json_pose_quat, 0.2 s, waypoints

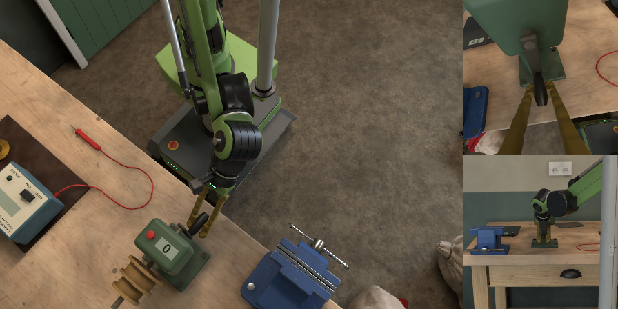R 515 405 903, 62 1 -79, 0 -100 -1, 20. Camera 595 602 1751, -30 -27 -92, -63 78 -3
{"arm": {"position": [0.515, 0.405, 0.903], "rotation": [0.005, -0.946, -0.001, -0.325], "gripper": 0.020}}

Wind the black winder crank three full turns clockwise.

{"arm": {"position": [0.514, 0.450, 0.924], "rotation": [0.002, -0.946, -0.004, -0.323], "gripper": 0.000}}
